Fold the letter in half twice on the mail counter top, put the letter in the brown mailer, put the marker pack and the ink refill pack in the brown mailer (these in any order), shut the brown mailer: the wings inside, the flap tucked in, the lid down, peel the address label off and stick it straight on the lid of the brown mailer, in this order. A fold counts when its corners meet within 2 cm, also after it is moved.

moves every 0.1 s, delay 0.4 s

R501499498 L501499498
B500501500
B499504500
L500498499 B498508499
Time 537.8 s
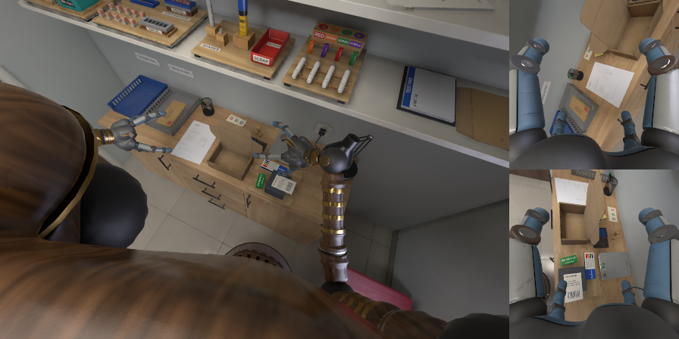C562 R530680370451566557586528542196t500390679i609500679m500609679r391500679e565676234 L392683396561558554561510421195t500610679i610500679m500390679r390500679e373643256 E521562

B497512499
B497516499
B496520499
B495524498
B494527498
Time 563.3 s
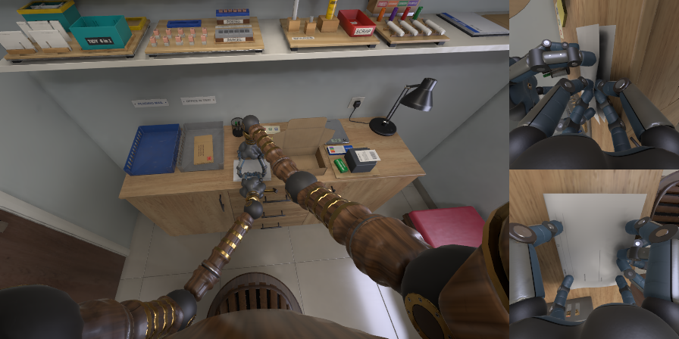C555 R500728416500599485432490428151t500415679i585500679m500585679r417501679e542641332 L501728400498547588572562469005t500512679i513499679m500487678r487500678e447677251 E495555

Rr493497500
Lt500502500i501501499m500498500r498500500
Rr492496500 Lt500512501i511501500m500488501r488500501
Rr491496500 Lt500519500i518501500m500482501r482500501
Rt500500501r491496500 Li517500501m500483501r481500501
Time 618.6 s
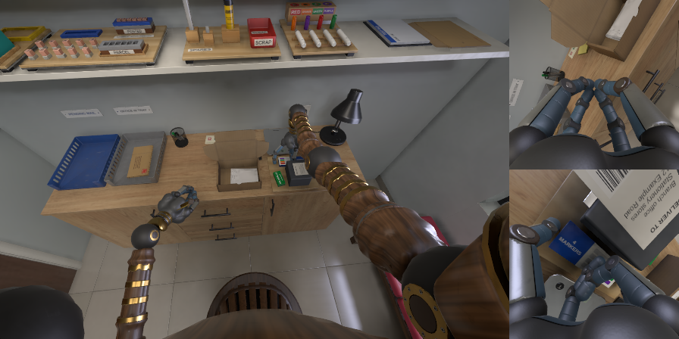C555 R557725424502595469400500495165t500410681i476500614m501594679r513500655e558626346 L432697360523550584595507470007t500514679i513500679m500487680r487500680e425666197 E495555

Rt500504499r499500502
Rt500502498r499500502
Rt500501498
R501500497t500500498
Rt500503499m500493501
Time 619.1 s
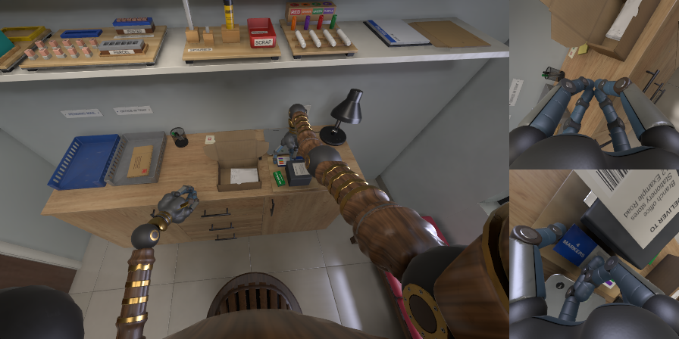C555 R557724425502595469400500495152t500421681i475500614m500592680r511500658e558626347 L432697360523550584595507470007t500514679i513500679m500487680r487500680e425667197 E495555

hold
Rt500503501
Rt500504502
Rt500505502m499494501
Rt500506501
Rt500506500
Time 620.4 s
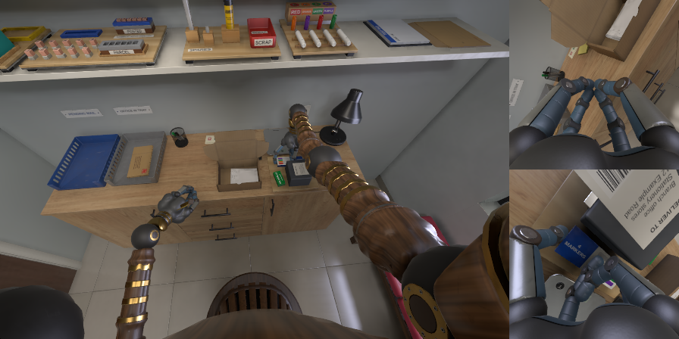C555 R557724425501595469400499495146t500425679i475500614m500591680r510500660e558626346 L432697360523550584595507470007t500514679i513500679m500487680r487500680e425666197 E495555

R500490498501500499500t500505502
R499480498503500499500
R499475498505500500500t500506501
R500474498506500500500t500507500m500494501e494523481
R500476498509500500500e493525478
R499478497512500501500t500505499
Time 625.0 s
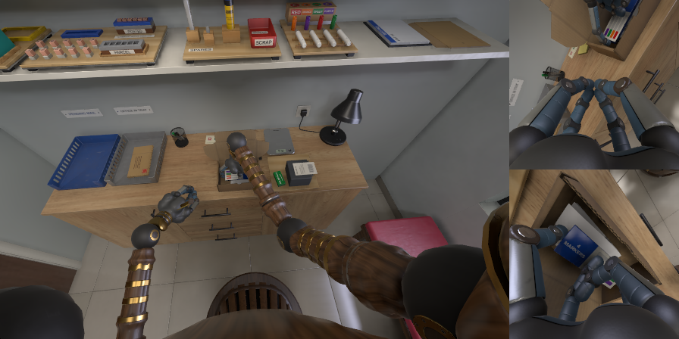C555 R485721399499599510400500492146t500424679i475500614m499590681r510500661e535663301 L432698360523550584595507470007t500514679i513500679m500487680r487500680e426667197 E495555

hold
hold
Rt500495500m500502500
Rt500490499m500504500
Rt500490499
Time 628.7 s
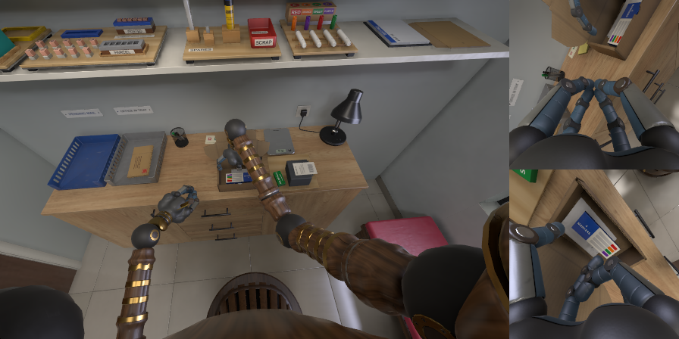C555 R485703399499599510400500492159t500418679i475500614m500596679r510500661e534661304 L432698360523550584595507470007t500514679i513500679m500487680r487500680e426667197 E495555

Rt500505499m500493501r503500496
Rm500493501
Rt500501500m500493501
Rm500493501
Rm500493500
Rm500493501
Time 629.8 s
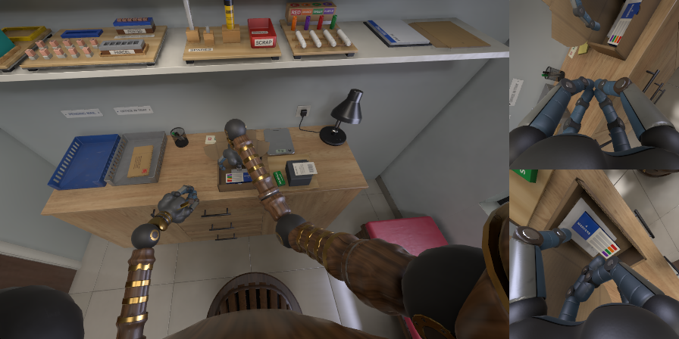C555 R485703400499599510400500492127t500432679i475500614m500579681r513500655e534661304 L432698360523550584595507470007t500514679i513500679m500487680r487500680e426667197 E495555

R552488491m500498500e517511486
R553492495
R552496498
R553498501m500499500
R553497502m500499500
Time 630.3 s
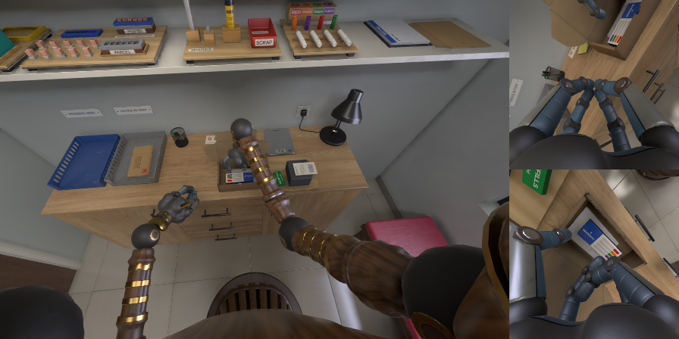C555 R491701398499599511400500492123t500432679i475500614m500575682r513500655e539664301 L432698360523550584595507470007t500514679i513500679m500487680r487500680e426667197 E495555

R551498502500501499500m500499500
R538500500501508498500m500499499
R522503498502517498500
R509504497503524497500m500499499
R502503497504529497500m500498500
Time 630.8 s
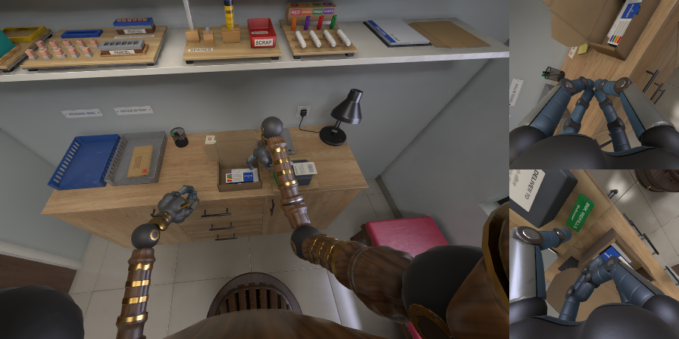C555 R522698397498599511400499492121t500432679i475500614m500573682r513500655e547668296 L432698360523550583595507470007t500514679i513500679m500487680r487500680e425667198 E495555

R500503497504531497500m500498500
R500504497504531496500m500498500
R500504497504531496500m500499499
R499504497505532497500
R499504497505532497500m500499499
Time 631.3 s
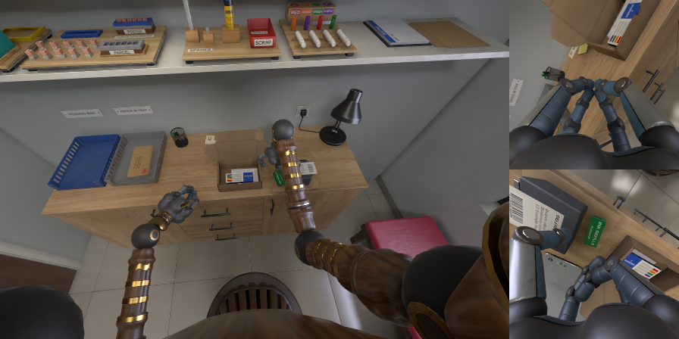C555 R533699397506599514404502527120t500432679i475500614m500571681r513500655e549669292 L432698360523550584595507470007t500514679i513500679m500487680r487500680e425667198 E495555

R499504497504531497500m500498499
R499504498504531497500
R499504498504529497500
R500502498503519498500
R501500498502509499500
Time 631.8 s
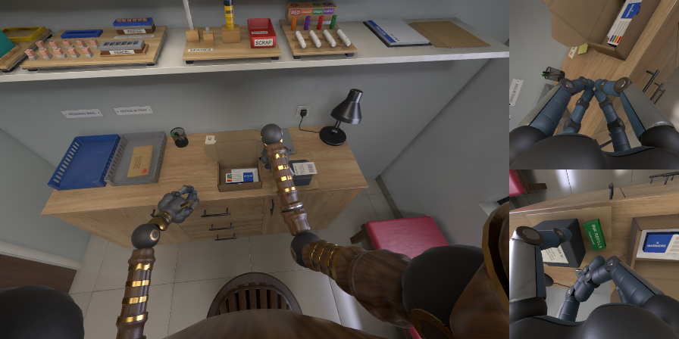C555 R533702395521597514436503577117t500432679i475500614m500569680r513500655e546669292 L432698360523550584595507470007t500514679i513500679m500487680r487500680e425667198 E495555

hold
hold
hold
R503520501
R505539501500501501500
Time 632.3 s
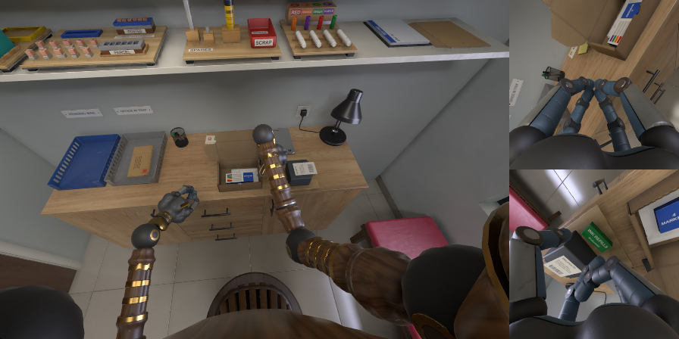C555 R533704394530595508474500597115t500432679i475500614m500567679r513500655e542668294 L432698360523550584595507470007t500514679i513500679m500487680r487500680e426667197 E495555

R506538500
R505527500500500500500
R504521500
R504519500
R503513499
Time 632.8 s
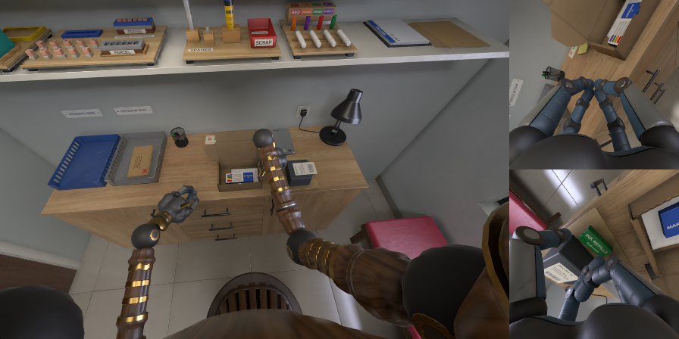C555 R534712395530595508475500597115t500432679i475500614m500567679r513500655e543668293 L432698360523550584595507470007t500514679i513500679m500487680r487500680e426667198 E495555

R502505499
hold
hold
Rt500508500m500494500
Rm500495500
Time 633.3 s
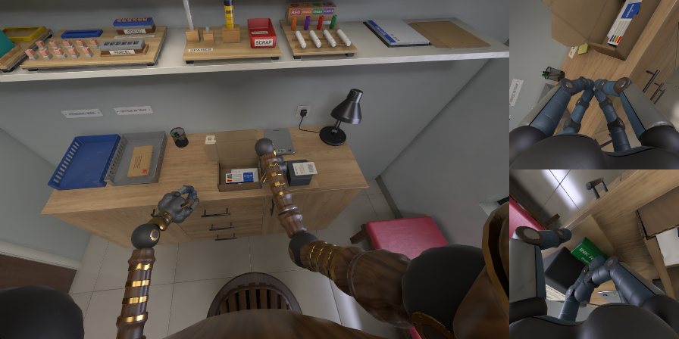C555 R536724395530595507475501597115t500432679i475500614m500567679r513500655e545669291 L432698360523550584595507470007t500514679i513500679m500487680r487500680e426667198 E495555

Rt500508500m500495500
Rt500507500m500495500
Rt500507500
Rt500507500m500496501
Rt500507500m500496501
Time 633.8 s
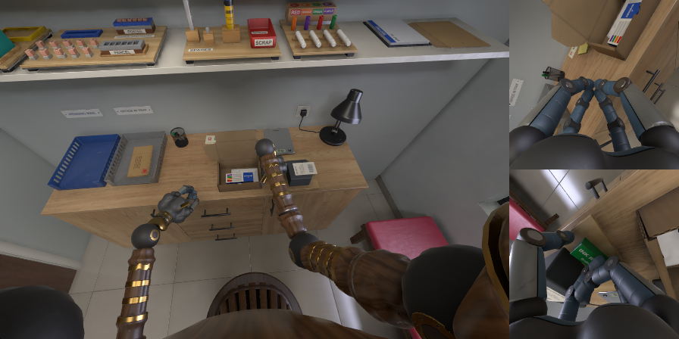C555 R536724395530595508475500597106t500438679i475500614m500564679r513500655e545669291 L432698360523550584595507470007t500514679i513500679m500487680r487500680e425667198 E495555

Rt500506500m500495500
Rm500494500
hold
hold
Rt500502499
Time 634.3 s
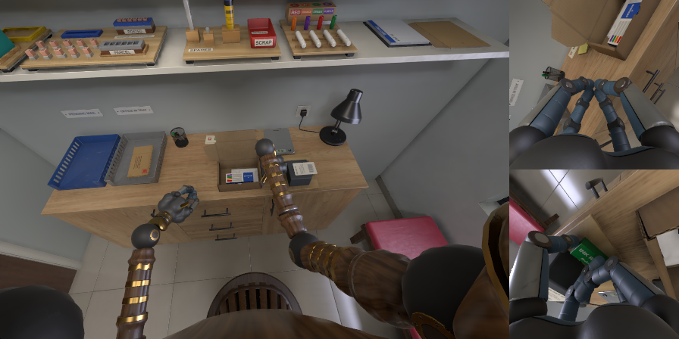C555 R536724395530595508475500597089t500450679i475500614m500558680r513500655e545669291 L432698360523550584595507470007t500514679i513500679m500487680r487500680e425667198 E495555

R501498499m500498499
R499488499
R497476499t500502498
R496471498t500503499
R496471498t500503499
R496471498t500504499
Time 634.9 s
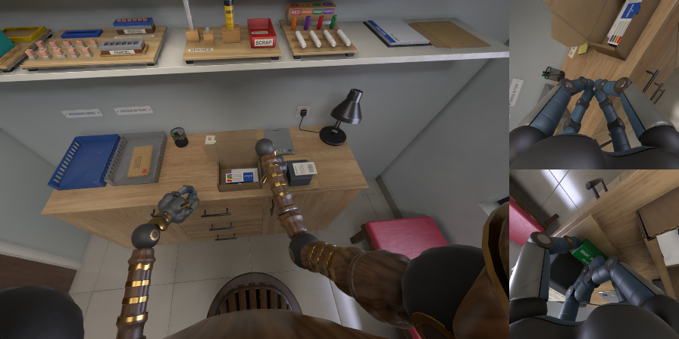C555 R536724395530595508475500597083t500453679i475500614m500555680r513500655e545669291 L432698360523550584595507470007t500514679i513500679m500487680r487500680e425667198 E495555

R497473499e491496507
R498482499
R499492499
R501497499
hold
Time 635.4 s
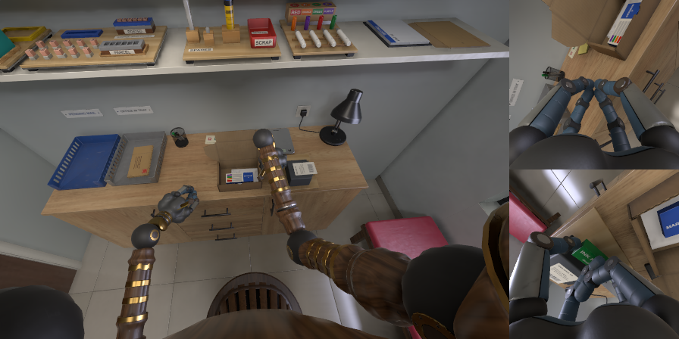C555 R533708395530595508475500597082t500454678i475500614m500556679r513500655e543668293 L432698360523550584595507470007t500514679i513500679m500487680r487500680e425667198 E495555

hold
R501490490500489500500
R502481483500477500500
R502484490500473500500
R502491504500473500500
R500496514500473500500
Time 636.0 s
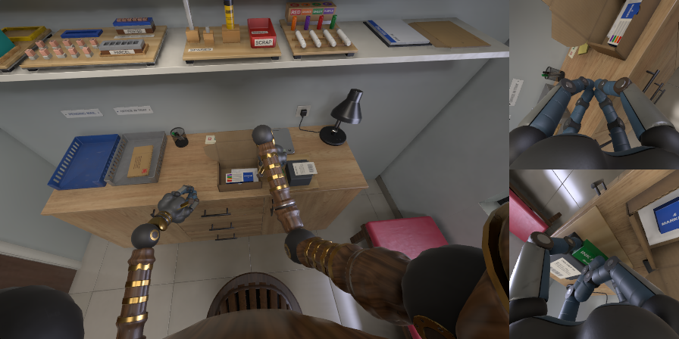C555 R533705395530595508475500597082t500455678i475500614m500556679r513500655e541668294 L432697360523550584595507470007t500514679i513500679m500487680r487500680e425667198 E495555

R497498517500474500500
R486498514500474500500
R473498509500474500500
R460499502500475500500
R451500498501476501500
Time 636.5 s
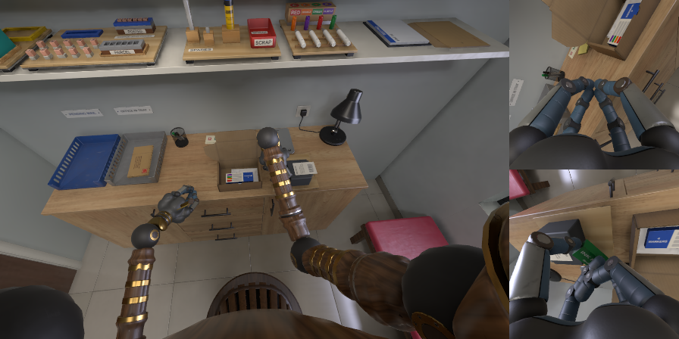C555 R533699394524595520437500577082t500455678i475500614m500556679r513500655e546671288 L432697361523550584595507470007t500514679i513500679m500487680r487500680e425667198 E495555

R447501496501476501500
R446501495500476500500
R448502496500476501500
R453505497500477501500
R466513500500484501500
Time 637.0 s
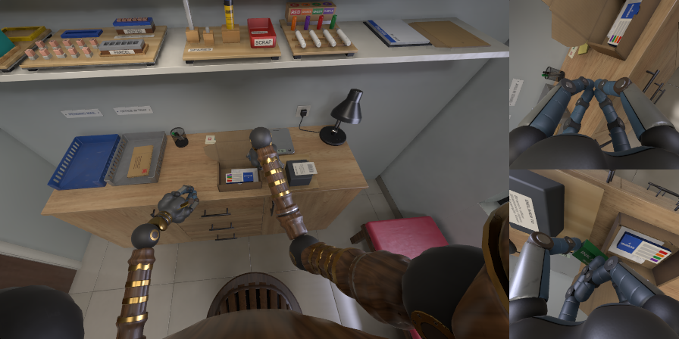C555 R515698399511595529406500534082t500455678i475500614m500556679r513500655e545670289 L432697360523550584595507470007t500514679i513500679m500487680r487500680e425667198 E495555

R480522503500493501500
R491528505
R497529505501500501500
R500527502
R502524500
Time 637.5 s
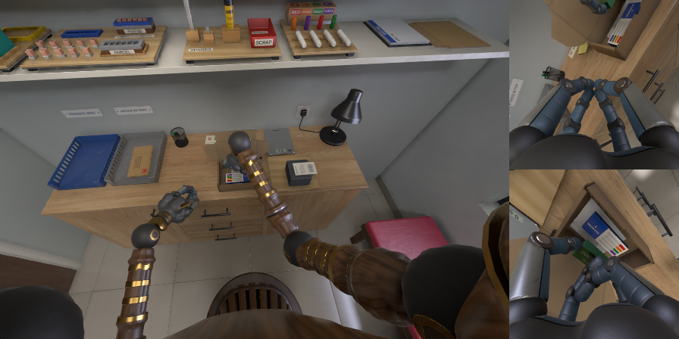C555 R489702398499595530400501493082t500455678i475500614m500556679r513500655e540668292 L432698360523550584595507470007t500514679i513500679m500487680r487500680e426667198 E495555

R503522499
R502520499
R502513499
R501505499
R501501499
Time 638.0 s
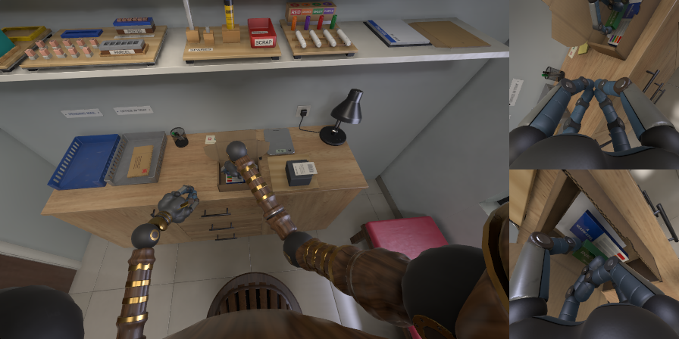C555 R485717400498595531400501491082t500455678i475500614m500556679r513500655e540668291 L432698360523550584595507470007t500514679i513500679m500487680r487500680e426667198 E495555

hold
hold
Rt500494500m500505500
hold
Rm500506501
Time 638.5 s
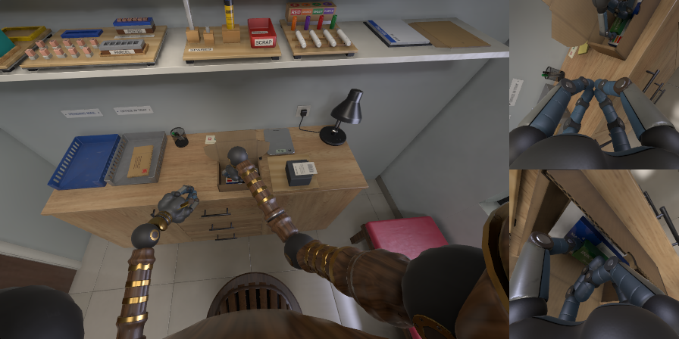C555 R485724400498595531400500491082t500455678i475500614m500556679r513500655e541669290 L432698360523550584595507470007t500514679i513500679m500487680r487500680e426667198 E495555

Rt500494501m500505500
Rt500496501m500504500
Rm500503499
hold
hold
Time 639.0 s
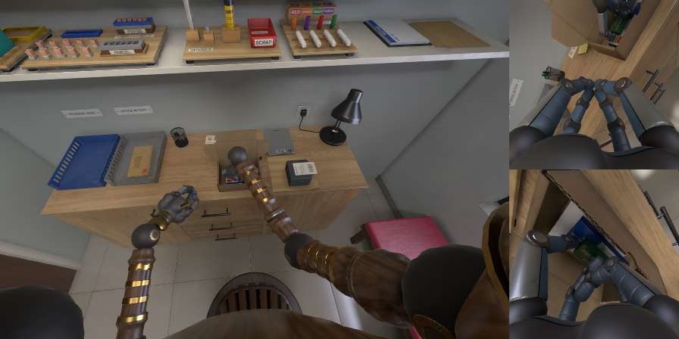C555 R485723401498595531400500492092t500449678i475500614m500560680r513500655e541669290 L432698360523550584595507470007t500514679i513500679m500487680r487500680e426667198 E495555

hold
R501484499
R501468499
R500457499
R501454499
R501467500
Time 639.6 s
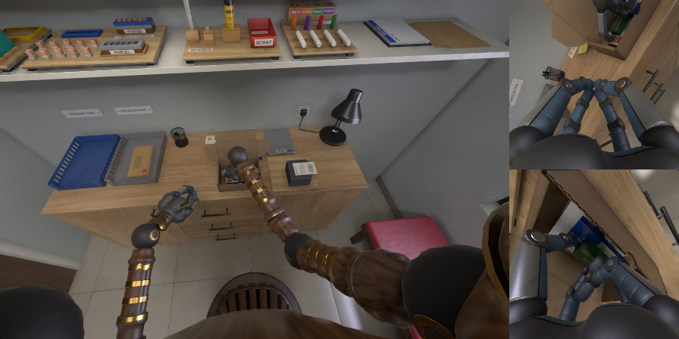C555 R485723401498595531400500492100t500445679i475500614m500565679r513500655e541669290 L432698360523550584595507470007t500514679i513500679m500487680r487500680e426667198 E495555

R501485500
R501495499
hold
hold
hold
